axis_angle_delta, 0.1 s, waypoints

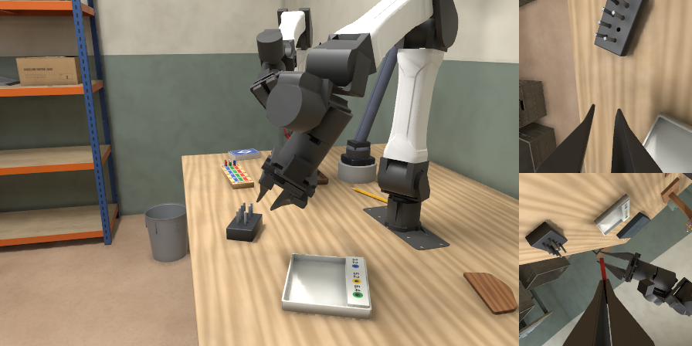R 249 147 170, 23 86 -46, -76 45 46, 3. L 350 345 103, 46 -24 -86, -80 30 -51, 23. Camera 523 940 342, -25 -92 -30, -96 26 -1

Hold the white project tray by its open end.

right position: -3.5 1.8 0.0; rotation: -0.68 -0.59 0.44 21.0; gripper: 0.0
left position: -0.4 5.2 -1.6; rotation: 0.23 0.96 -0.14 19.9; gripper: 2.6
